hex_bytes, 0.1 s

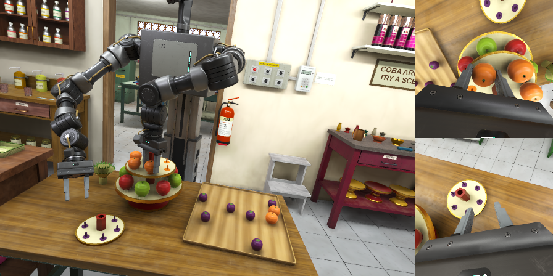R -388 482 722, 33 74 -58, -87 0 -49, 47. L -165 390 826, 0 100 0, -81 0 59, 47. Base. Camera 578, 4 29 96, 99 -13 0

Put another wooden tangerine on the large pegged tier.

80080080080080080093A800800800800800800A88800800800
